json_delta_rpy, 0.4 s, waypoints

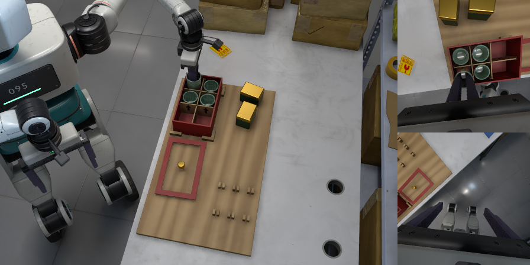R 373 17 262, 0 0 -100, 0 -100 0, 128. L 140 510 91, 0 -1 -100, 74 -67 1, 13. Base. Camera 1016 66 1272, -48 25 -84, 50 87 -3

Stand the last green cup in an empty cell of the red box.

{"right": {"position": {"x": -0.2, "y": -1.0, "z": -1.4}, "rotation": {"roll": -0.1, "pitch": 0.1, "yaw": 0.0}}, "left": {"position": {"x": -0.4, "y": 0.0, "z": -38.6}, "rotation": {"roll": 0.3, "pitch": 0.7, "yaw": -0.2}, "grip": 0.11}, "base": {"forward": 0.1, "left": 0.0, "turn_left": 0.0}}
